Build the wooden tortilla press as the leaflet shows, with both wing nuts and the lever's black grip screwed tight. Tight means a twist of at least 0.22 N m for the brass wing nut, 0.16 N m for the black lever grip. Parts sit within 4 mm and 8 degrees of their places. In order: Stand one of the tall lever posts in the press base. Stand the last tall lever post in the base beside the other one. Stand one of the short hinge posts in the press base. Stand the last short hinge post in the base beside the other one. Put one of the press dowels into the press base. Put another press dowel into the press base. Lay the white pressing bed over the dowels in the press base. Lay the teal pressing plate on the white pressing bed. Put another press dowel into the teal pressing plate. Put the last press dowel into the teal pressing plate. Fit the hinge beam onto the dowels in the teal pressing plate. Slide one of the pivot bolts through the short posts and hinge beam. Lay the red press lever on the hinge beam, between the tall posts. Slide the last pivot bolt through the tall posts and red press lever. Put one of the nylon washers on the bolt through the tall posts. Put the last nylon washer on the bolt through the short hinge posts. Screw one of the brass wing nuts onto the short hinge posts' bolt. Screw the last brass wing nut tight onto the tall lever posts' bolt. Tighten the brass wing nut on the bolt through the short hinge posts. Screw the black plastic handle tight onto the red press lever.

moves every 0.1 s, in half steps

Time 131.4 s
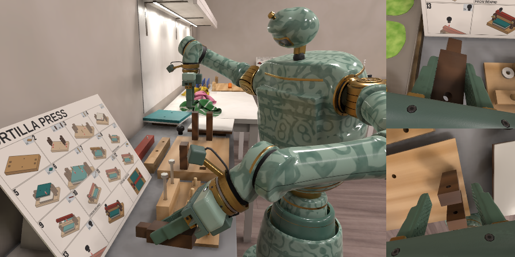C517 R496559525500600500513500599056e505510596 L485577355420560510528522594035e598542369

L518424564437550500500
L524448582435552498500
L526470596437554498500
L529488607439554497500e514466498
L532498615439556499500e508466501
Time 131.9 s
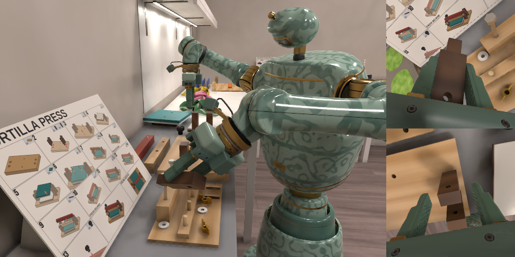C517 R496559525500600500513500599056e505511596 L491565377426566509562564546035e603531368

L533502617439556499500
L533500617441558497500
L533502617443558497500
L532502615443560497500
L533502617443560497500
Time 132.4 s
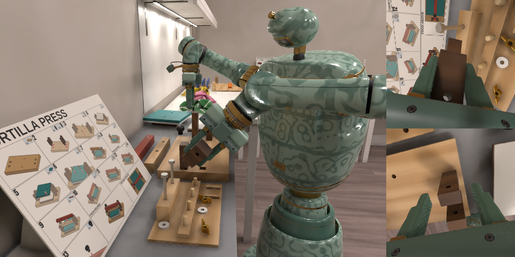C517 R496559525500600500513500599056e505510596 L499565408432572509568568472035e600522370

L533502617445560499500
L532502615447560498500
L532504613447562496500e441442544
L529512607447564496500e438440552
L529524601449564496500
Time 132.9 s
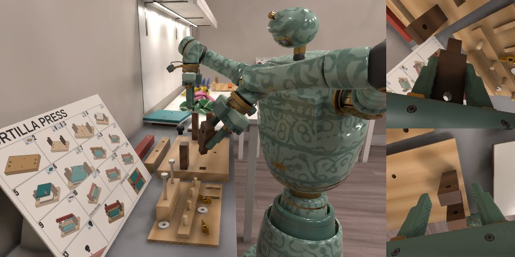C517 R496559525500600500513500599056e505511596 L507567438438578508534536413035e586509380

L527542591453562496500
L523554576455560497500
L517554554466548498500
L512542535478534499500
L506522517490518499500
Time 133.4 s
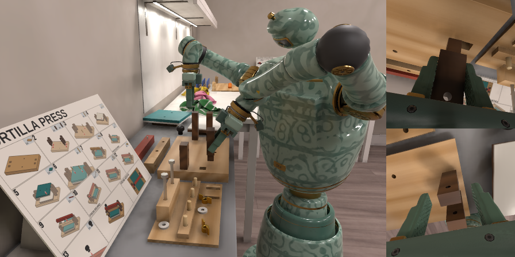C517 R496559525500600500513500599056e505511596 L512579456443582507489501401035e571504393

hold
hold
hold
L493500491
L484502482
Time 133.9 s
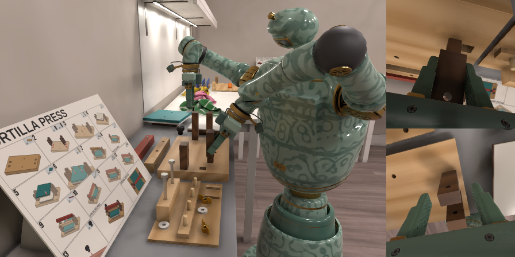C517 R496559525500600500513500599056e505511596 L511580455444582508487500401035e570504393

L474506473498500502500
L472508471
L479508478
L491508489
L498508496
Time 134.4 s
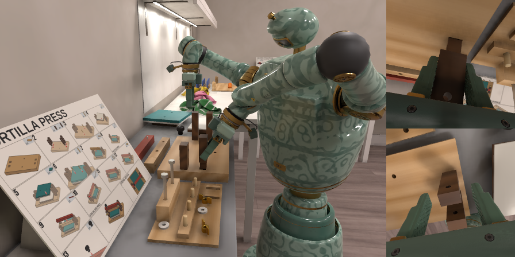C517 R496559525500600500513500599056e505511596 L505583450443582507487499401035e571507391

L500506500
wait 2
L500502502
L500500504
hold
L502500502
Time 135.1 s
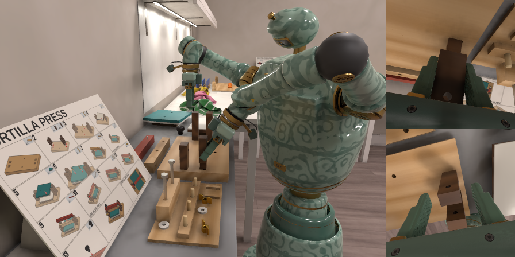C517 R496559525500600500513500599056e505511596 L505583450443582507487499401035e570507391

L504500500
hold
L504500498
hold
hold
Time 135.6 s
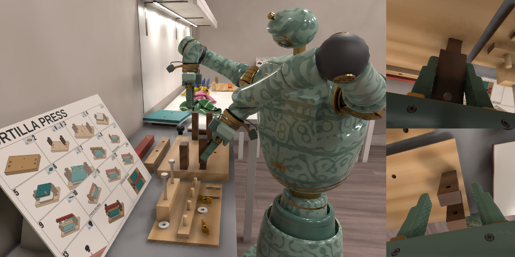C517 R496559525500600500513500599056e505511596 L505583450442581507487499401035e571507391

L502500498
hold
L500500498
hold
L500500500
L500500502
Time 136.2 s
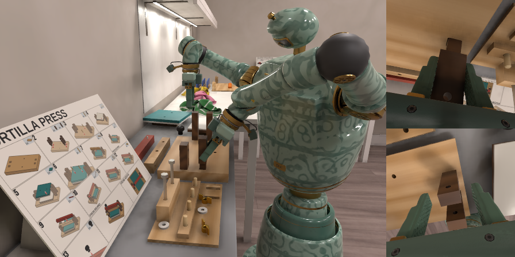C517 R496559525500600500513500599056e505511596 L505583450443582507487499401035e571507391

L500498504
hold
L502498502
hold
L504500500
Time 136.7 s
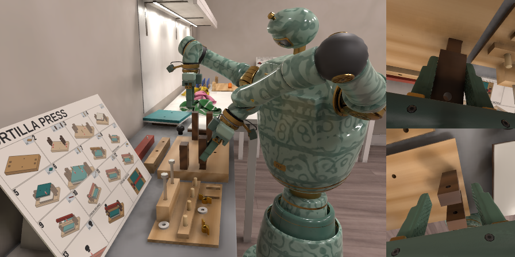C517 R496559525500600500513500599056e505511596 L505583450443582507487499401035e570507391

hold
hold
hold
L502506500
L502512500
L502520500
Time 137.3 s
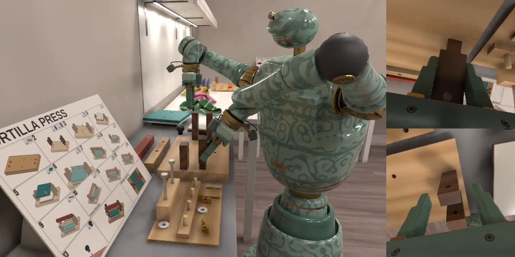C517 R496559525500600500513500599056e505511596 L505584450442581507487499401035e570508391

L502524502
L502520502
L502514502
hold
hold
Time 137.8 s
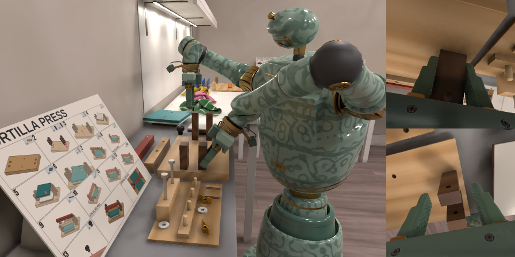C517 R496559525500600500513500599056e505511596 L505589450443582507487499401035e569511391

hold
L502500502500500500521
hold
hold
L502498500
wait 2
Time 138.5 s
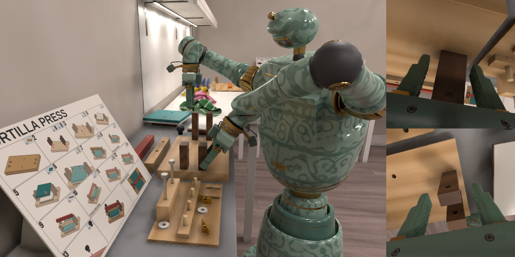C517 R496559525500600500513500599056e505511596 L505589450443582507487499401056e568511391

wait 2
L506492499
L514480498
L524458495502498498500
L534436494501496496500
L531416490505490489500
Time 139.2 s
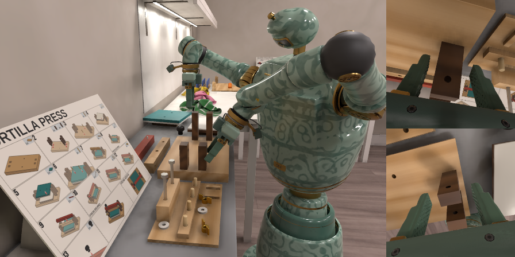C517 R496559525500600500513500599056e505511596 L510581449444582507489500401056e574505389

L518400484509480477500
L496404470512470466500
L472420453513462462500
L454458437511458458474
L447502428509458459500
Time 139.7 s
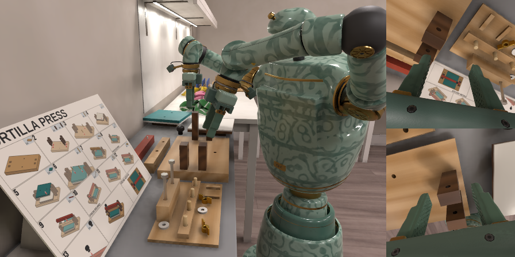C517 R496559525500600500513500599056e505511596 L507560439468595503518509402039e579496392

L453548433507458461500
L470586451504458463500
L486592471498464468500
L496574486497474478500
L501546496497484488500
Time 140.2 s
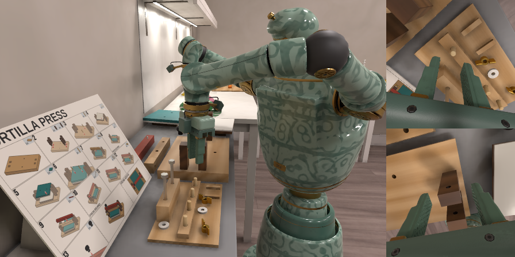C517 R495559525500600500513500599056e505511596 L500578428498600501551501414030e564507398

hold
L502504500
hold
hold
hold
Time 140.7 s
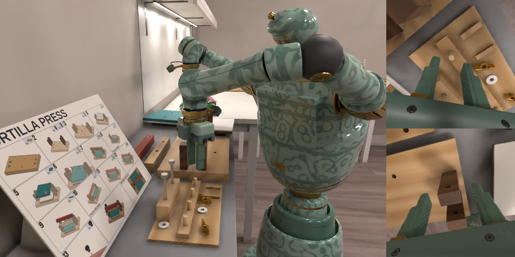C517 R496559525500600500513500599056e505511596 L500581427500600500554499416030e563508399

L500510498
L500524496
L500538496
L500544496502500500500
L500538498
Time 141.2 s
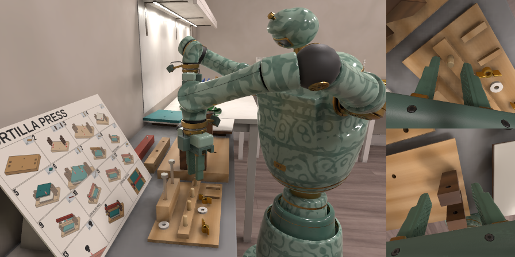C517 R496559525500600500513500599056e505511596 L500590426501600500554500416030e562512398

L500524498
L500510500
hold
hold
L502498500500500500470
hold
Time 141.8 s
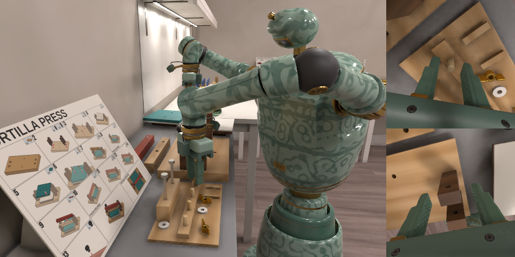C517 R496559525500600500513500599056e505511596 L499592426501600500554500416029e561514398

hold
hold
hold
hold
L500488502
L500476502
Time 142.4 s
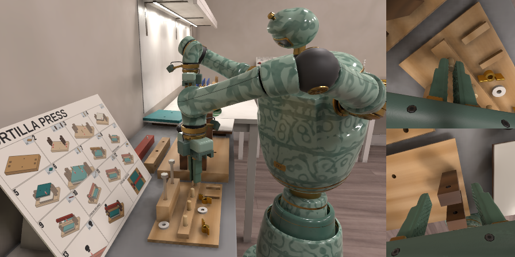C517 R496559525500600500513500599056e505511596 L500591426501600500554500416008e561514398

L500454500
L502432500
L502412502
L504400501
L515396508e526440515
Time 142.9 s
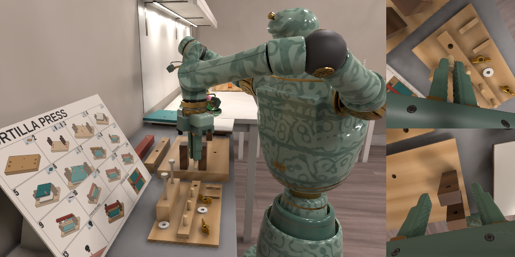C517 R496559525500600500513500599056e505511596 L500572426500600500554500416008e565504399

L528402515
L532428516
L528456513
L517480508
hold
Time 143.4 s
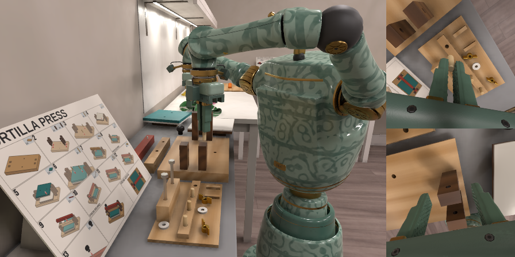C517 R496559525500600500513500599056e505511596 L506556430500600500554500416008e571494401

hold
L500500500498500500500
hold
hold
B501502493
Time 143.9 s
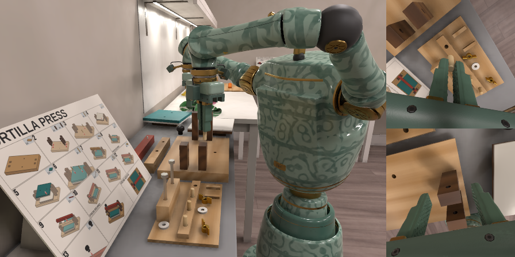C517 R496559525500600500513500599056e505511596 L506556430500600500554499416008e571494401

B502505481
B503508468
B505511456
B506514445
B507517435
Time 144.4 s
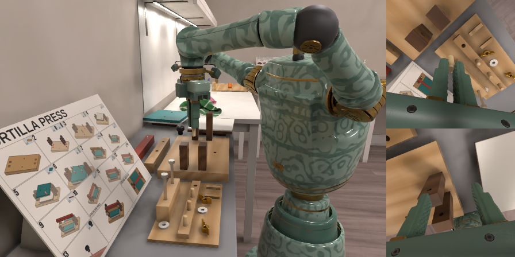C517 R499559535500600500526500597056e518511604 L497556439500600500542500409008e558494402

B508518429
B509519425
B509519423
B508519424
B508519427
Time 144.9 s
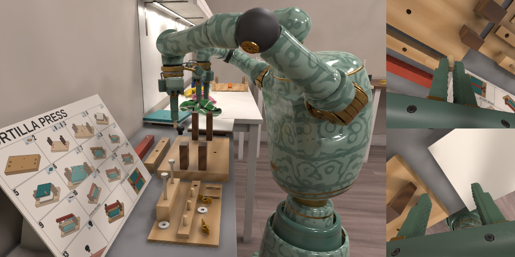C517 R510559554500600500551500586056e548511616 L482556463500600499516499401008e531494411

B508517434
B507515441
B505512452
B503509464
B502505478
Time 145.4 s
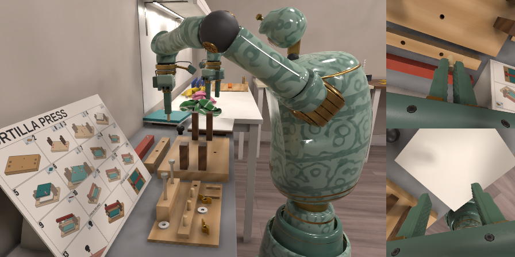C517 R521559566500600500567500574056e570511619 L476556482500600499496499400008e513494421

hold
hold
hold
hold
L508514503500490500500
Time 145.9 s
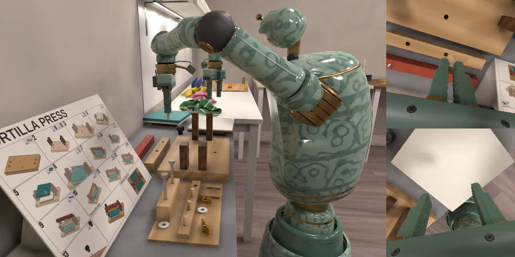C517 R523559567500600500568500573056e572511619 L476556483500600500495500400008e512494422

L517534506500478500500
L530560510500462500500
L538580513500448502500
L542588515500442502500
L542586515502442500500
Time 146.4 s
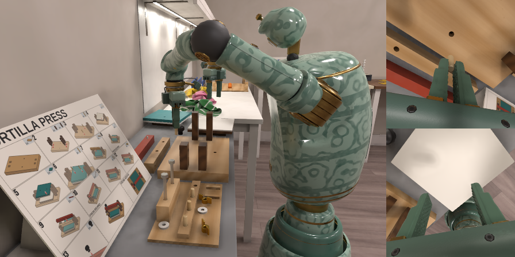C517 R522559567500600500568500573056e572511619 L483572486500600499531499405008e509500422

L534566512502454500500
L523544507500468500500
L513522504500484500500
hold
hold
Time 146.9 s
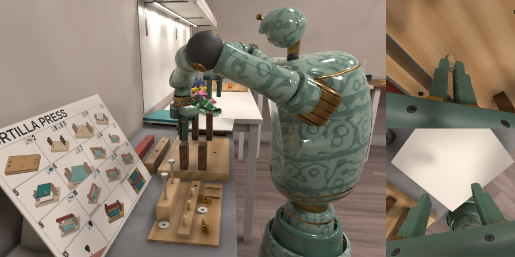C517 R522559567500600500568500573056e572511619 L488583489500600500554500416008e506504423

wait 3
L500498500
hold
hold
L498504498
L494510497502500500500
L494514497
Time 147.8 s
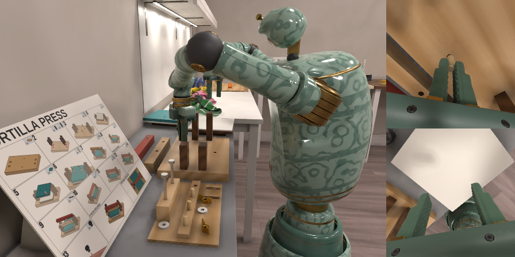C517 R522559567500600500568500573056e572511619 L488584488500600500554500416008e506505423

L498514498
L500510500
L500506500
hold
hold
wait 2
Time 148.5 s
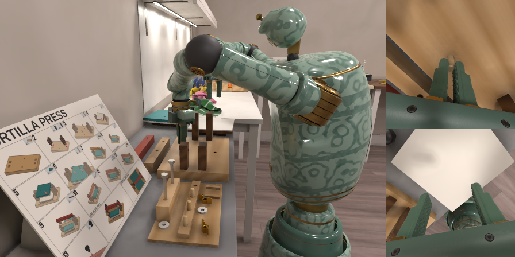C517 R522559567500600500568500573056e572511619 L487587488500600501554500416008e505507423

L500502502
hold
L500500504
L502500504
hold
L504500501
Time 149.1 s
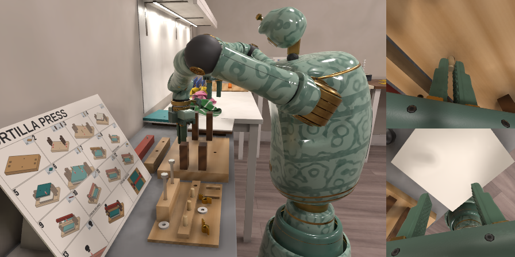C517 R522559567500600500568500573056e572511619 L487586488500600500554500416008e505506424

L504500500
hold
L502500498
hold
L500500496
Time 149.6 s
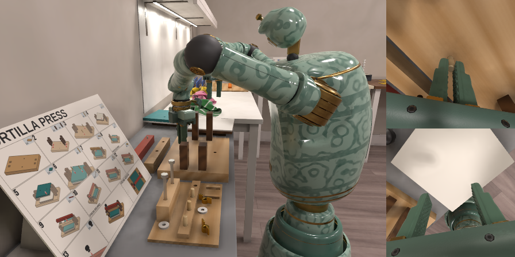C517 R522559567500600500568500573056e572511619 L487587488500600501554501416008e505506423

hold
L498500498
L498500500
L498500502
hold
